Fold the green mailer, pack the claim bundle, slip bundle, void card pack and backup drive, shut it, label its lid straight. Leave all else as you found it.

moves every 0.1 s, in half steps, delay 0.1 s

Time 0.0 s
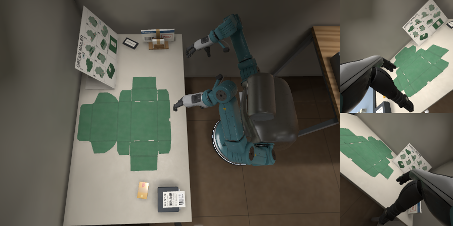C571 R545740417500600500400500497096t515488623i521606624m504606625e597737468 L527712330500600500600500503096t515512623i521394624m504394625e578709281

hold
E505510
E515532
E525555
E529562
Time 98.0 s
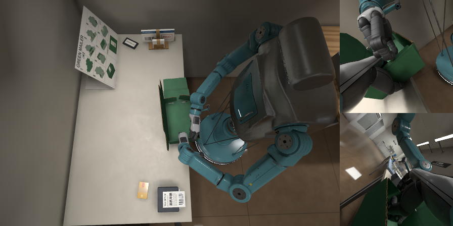C571 R537786313477585454500452412015t517526606i517569605m506544574e588754413 L527800308500600500515500401008t514465624i521445623m504440623e585738245

hold
Ri499498506
Rt500496500i499501506
R498508502t499491501i498509506
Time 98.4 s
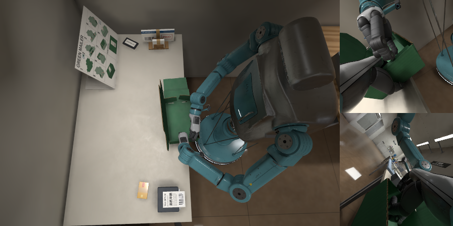C571 R537786313477585453500452412015t517526606i517568606m506544574e588754413 L527800308500600500515500401008t514465624i521445623m504440623e585738245

R498482504t498491500i497512505
R496458518506500498500i498513503
R495442542504502496500t500497500i500504498e499496528
R494456572504502492500i501499497e505492550
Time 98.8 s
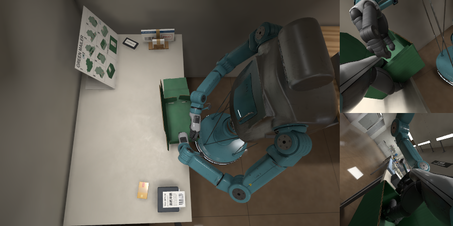C571 R537778317478587457499455410030t516517607i515581611m506544574e588754416 L527800308500600501515500401008t514465624i521445623m504440623e585738245

R492474594504504490500i501497497
R489484606506504488500
R491486608506504488500
R491484608504502488500
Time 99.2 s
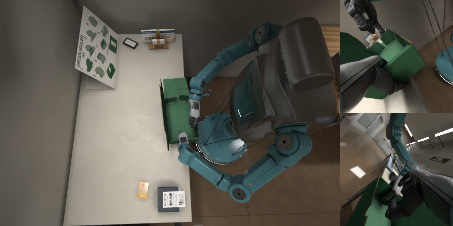C571 R536774336483590461494459409030t516516607i516578608m506544574e589750433 L527800308500600500515500401008t514465624i521445623m504440623e585738245

R491486608504502488500
R489486608506504488500
R489486606506504488500
R485490606508504488500e514464558
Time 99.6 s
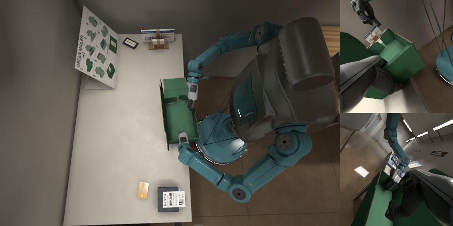C571 R535770360489593464488463408030t516516607i516578608m506544574e592741449 L527800308500600501515500401008t514465624i521445623m504440623e585738245

R477498605510506488500
R467512601512510490500
R457520597514512492500
R452528593516514494500
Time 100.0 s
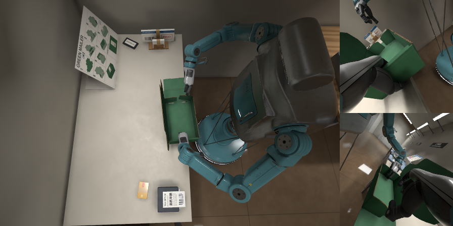C571 R530771383494596472480471406030t516516607i516578608m506544574e594734458 L527800308500600500515500401008t514465624i521445623m504440623e585738245

R448532591518514494500
R446536589518514494500
R446540587518514494500
R454556575516512496500
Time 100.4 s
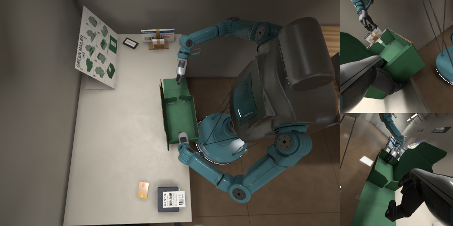C571 R518779405497599486468485406030t516516607i516578608m506544574e590731460 L527800308500600500515500401008t514465624i521445623m504440623e585738245

R462574561514510498500
R475592537510508498500
R488602516
R496574502
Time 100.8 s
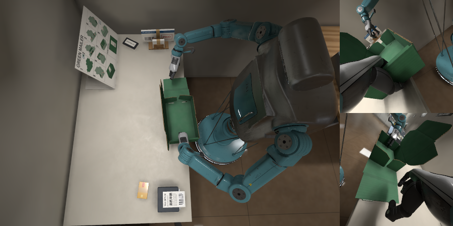C571 R513797414498600492463492407030t516516607i516578608m506544574e587735454 L527800308500600500515500401008t514465624i521445623m504440623e585738245

R498530498
R498506500
hold
R498502498
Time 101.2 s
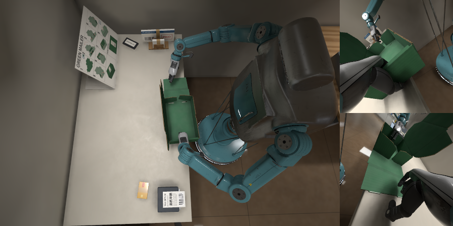C571 R513801415497600493463492407030t516516607i516578608m506544574e587737452 L527800308500600500515500401008t514465624i521445623m504440623e585738245

R500514492
R500528484
R501524480
R501510478
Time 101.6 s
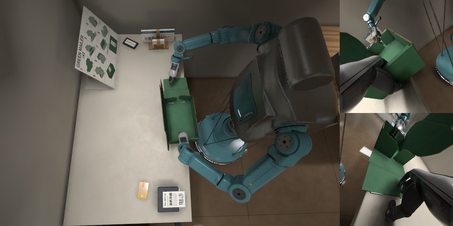C571 R513804412497600493463492407030t516516607i516578608m506544574e586738450 L527800308500600500515500401008t514465624i521445623m504440623e585738245

R503506478
R503504480
R502500484
R502494488
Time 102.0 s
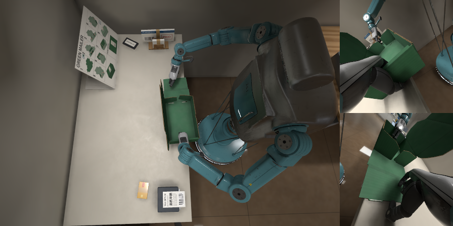C571 R513804409497600494463493407031t514515607i516578608m506544574e587739450 L527800308500600500515500401008t514466624i521445623m504440623e585738245

R506490484490494502500
R511486478482488506500
R515486468476484507500t503503499
R513484458472480507500t504504498
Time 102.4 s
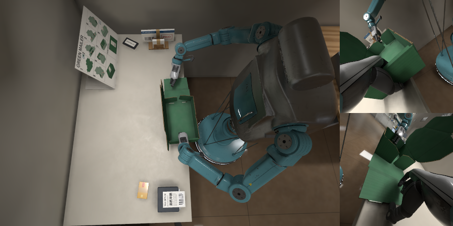C571 R515802407494598484471483406034t513512609i516578608m506544574e588739450 L527800308500600500515500401008t514467624i520447623m504441623e585738245

R511482448470476505500t505506497
R512480438468476503500t505508496
R512468428474482501500t506510495
R510454422484490500500t506512494
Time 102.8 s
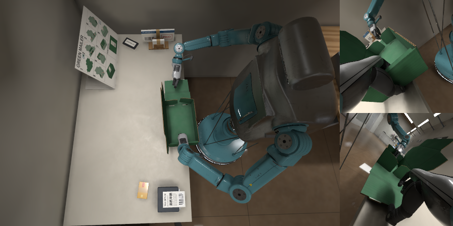C571 R517796400494594467486466407037t514508610i516578608m506544574e586740447 L526800305500600498515498401015t513476625i520448622m505442623e585737244

R510446416492494500500t505514493
R496502498500500500500 L498502498500500500500
R496526516t503509495i500501500
R496516504t501501498
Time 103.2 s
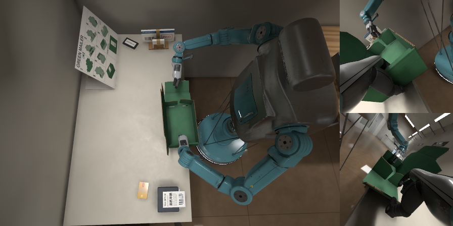C571 R516790398494594468488467406022t519524603i516578608m506544574e586739449 L526800304500600499515499401013t514472625i520446623m505440624e585737243

R502500488496500500500
Rt499497501
Rt499496501
Rt498495502
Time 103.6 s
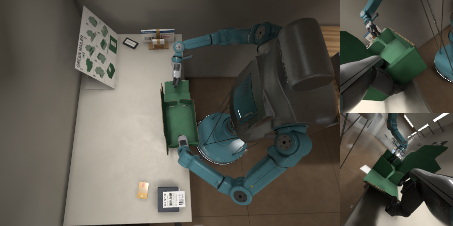C571 R516790398494594467488467406024t518523604i516579608m506544574e586739449 L526800304500600498515498401014t514471625i520446623m505440624e585737243

Rt498494502
Rt498493502
Rt498494501 L498504508
R500506494t499496501
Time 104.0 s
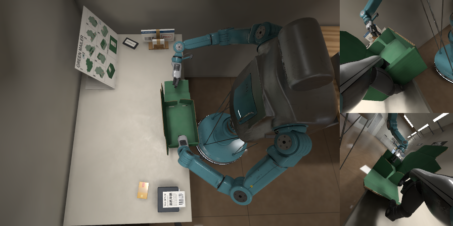C571 R517790398494594467488467406032t516515607i516579608m506544574e586739449 L526800304500600498515498401013t514471625i520446623m505440624e585737243

Rt499498500
hold
hold
R500498492496502500500t500501500 L500510506
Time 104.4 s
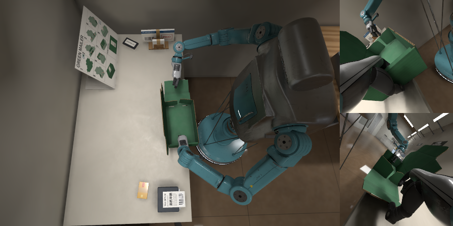C571 R516790398494594467488467406034t515512608i516579608m506544574e586739449 L526800304500600498515498401014t514471625i520446623m505440624e585737243

R502494490t501502499 L500516506
R502492490494504498500 L500520506
R502492490494504498500t501503499 L500526506
R502492490494504498500
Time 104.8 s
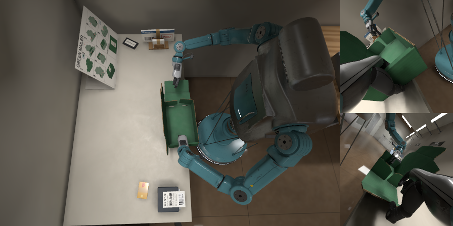C571 R517788396494593465485464408031t515515607i516579608m506544574e588739449 L526800304499600499516499401014t514472625i520447623m505441623e585737243

R500492490494504498500t502502500 L500526504
R500490486t502501500
R503486478
R501484474498500500500
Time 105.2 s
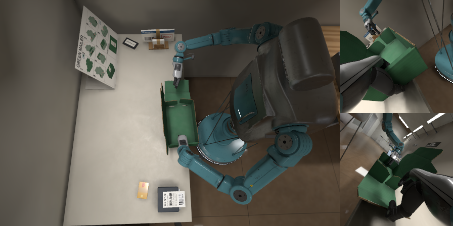C571 R518785394494593463484462409030t516516607i516579608m506544574e589740449 L526800304499600499515499401014t514472625i520447623m505440623e585737243

R499482472498498500500t500499500
R501480468
R501478466500498500500
R501478464500498500500
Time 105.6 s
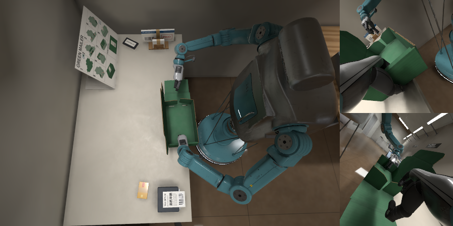C571 R518781387494592462485462409031t516515607i516579608m506544574e588740449 L526800304499600499515499401014t514472625i520447623m505440623e585737244

R501476462500498500500
R501474460502496498500
R501472456502496498500
R501474450504496500500
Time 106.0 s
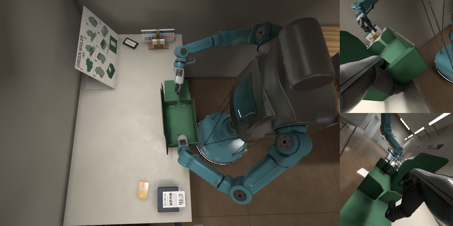C571 R519775378496593463487463408031t516515607i516579608m506544574e585740447 L526800304499600499515499401014t514472625i520447623m505440623e585737244

R503476444506496500500
R504480440506498498500
R504486436506498498500
R504494434506498498500
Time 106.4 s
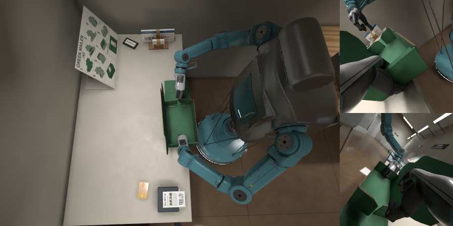C571 R521770364497595468489468406031t516515607i516579608m506544574e581741442 L526800304499600499515499401014t514472625i520447623m505440623e585737244

R502500434508500498500
R504506434508500500500
R501508444506500500500
R498500498
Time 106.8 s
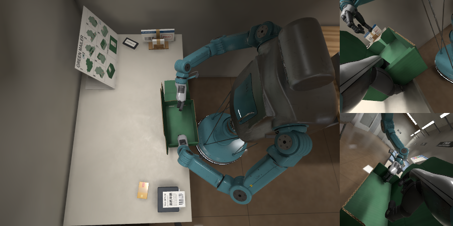C571 R522771352497596473489473404031t516515607i516579608m506544574e576742434 L526800304499600499515499401014t514472625i520447623m505440623e585737244

R493488556498500500500
R490474586496500500500
R488464590496502500500
R490466594496502498500
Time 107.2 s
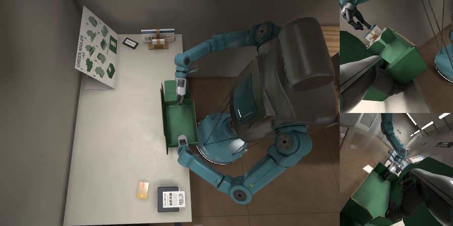C571 R520765369496596471488471405031t516515607i516579608m506544574e579739444 L526800304499600499515499401014t514472625i520447623m505440623e585737244

R491478600498502496500
R491496604502504494500
R493512606504504494500
R493520608504504494500
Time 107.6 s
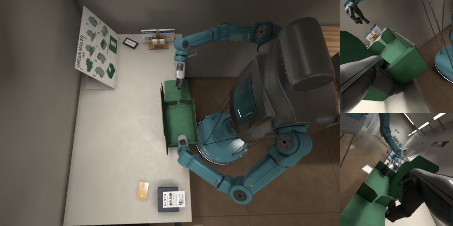C571 R520764389499596472485472405031t516515607i516579608m506544574e584733455 L526800304499600499515499401014t514472625i520447623m505440623e585737244

R493520608504504492500
R493518606504502492500
R493518598504502494500
R494512562
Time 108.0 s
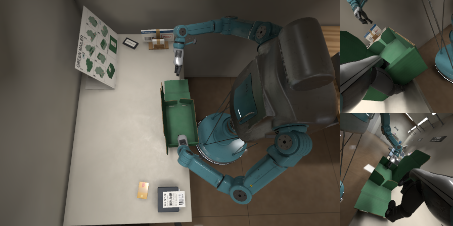C571 R519768413502597474481475405031t516515607i516579608m506544574e588728461 L526800304499600499515499401014t514472625i520447623m505440623e585737244

R495506522
hold
hold
hold
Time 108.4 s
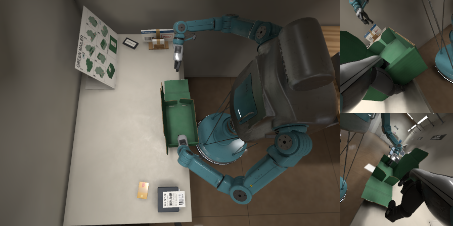C571 R519768414503597475481475405031t516515607i516579608m506544574e588728462 L526800304499600499515499401014t514472625i520447623m505440623e585737244

hold
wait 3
R492540484496502504500
R489576468492502508500
R489590464490502510500
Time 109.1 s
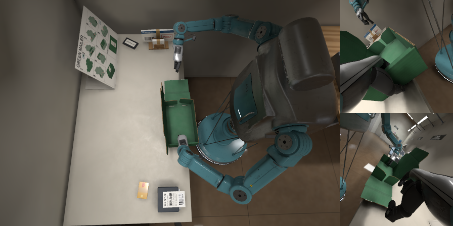C571 R518773412501596473481473406031t516515607i516579608m506544574e588732458 L526800304499600499515499401014t514472625i520447623m505440623e585737244

R489584468490502510500
R495576476494502506500
R496568484498502504500
R496564490
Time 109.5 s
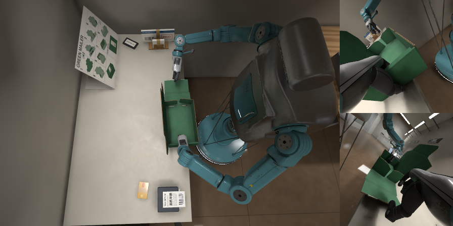C571 R517790405495594467482466408031t516515607i516579608m506544574e588739450 L526800304499600499515499401014t514472625i520447623m505440623e585737244

R498558492
R498536484500500500500
R501512476
R501502472498500500500
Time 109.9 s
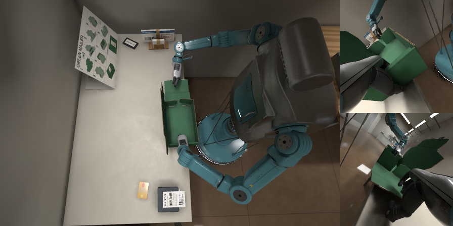C571 R517800402494594466482466408031t516515607i516579608m506544574e587742446 L526800304499600499515499401014t514472625i520447623m505440623e585737244

R501498472
R499490478498500500500
R498480486498500500500
R498472488496500500500e502492512
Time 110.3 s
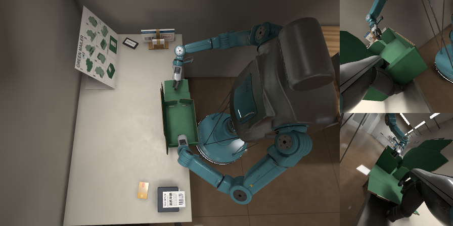C571 R518798397494594465482465408031t516515607i516579608m506544574e588743445 L526800304499600499515499401014t514472625i520447623m505440623e585737244

R498470488496498500500t499500500
R498470484496498500500
R499470480
R499470476498498500500
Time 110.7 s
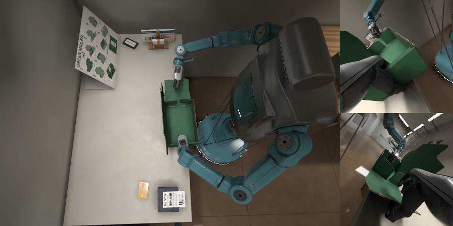C571 R518790393494593463483462409031t516515607i516579608m506544574e589741447 L526800304499600499515499401014t514472625i520447623m505440623e585737244

R501472474
R501472470
R501474470500498500500
R501474468t500501501
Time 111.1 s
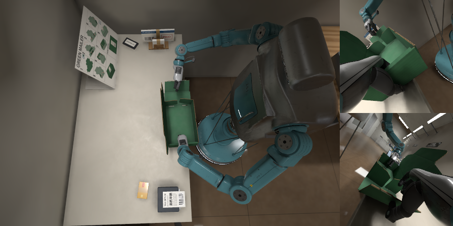C571 R519785388494592462484462409032t515515607i516579608m506544574e589741448 L526800304499600499515499401014t514472625i520447623m505440623e585737244

R501476470498498500500
R499486480
Rt501501500
hold
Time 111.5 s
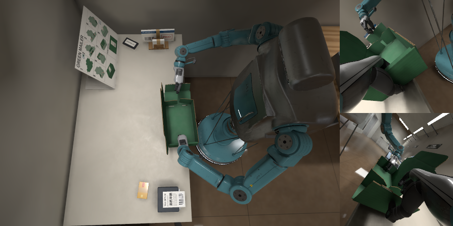C571 R519780383494592462485461409032t515515608i516579608m506544574e588741447 L526800304499600499515499401014t514472625i520447623m505440623e585737244

hold
R496514498506500498500
R496524498512498498500t501501499
R496530496516498496500
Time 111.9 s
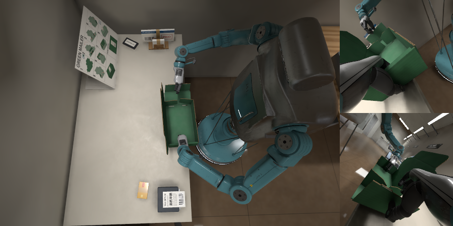C571 R519782383495593465485464408031t516515608i516579608m506544574e587741447 L526800304499600499515499401014t514472625i520447623m505440623e585737244

R496530496514500496500t500501499
R496528494512500498500
R498526492508500498500
R498508488504500498500
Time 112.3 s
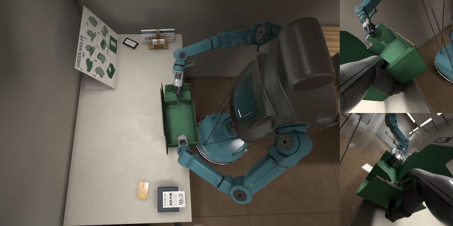C571 R519788383497596474486473405031t516515607i516579608m506544574e585741445 L526800304499600499515499401014t514472625i520447623m505440623e585737244

R500490482502500500500
R501480478502498500500
R501478476
R501476472502498500500t501502500
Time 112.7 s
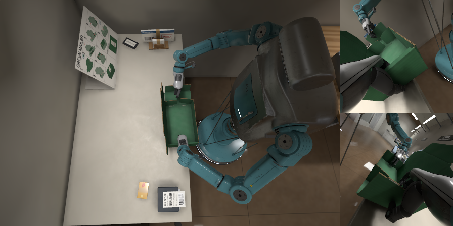C571 R519785380497597476486476404032t515514607i516579608m506544575e584740445 L526800304499600499515499401014t514472625i520447623m505440623e585737244

R501476466
R501478460502498498500t501503500
R501478454502498498500m500499500
R503482450504498498500m500498500
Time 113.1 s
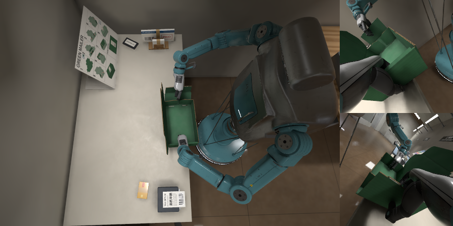C571 R520779374498598479488479403032t515514608i516579608m506544574e580740443 L526800304499600499516499401014t514472625i520447623m505440623e585737244

R503488448506500498500t501503499
R503494446508500498500
R501494454
R498480490494500500500
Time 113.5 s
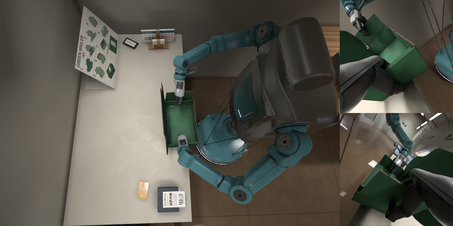C571 R521776362499599484489484402030t516516607i516579608m506543574e576740438 L526800304499600499515499401014t514472625i520447623m505440623e585737244

R495460532484502502500
R493446556482502502500t501501500
R492444564486502500500
R492464578492502498500m500501500
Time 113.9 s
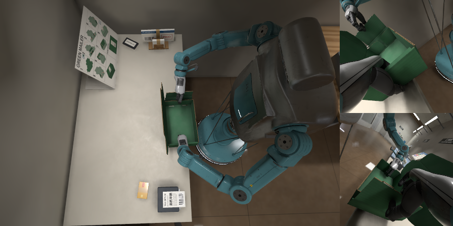C571 R520765371497596474488474404029t516516607i516579608m506543574e579737446 L526800304499600499515499401014t514472625i520446623m505440623e585737244

R492488592496504496500t500499500
R493508600500504496500t499499500
R493518602502502494500
R493520604502502494500
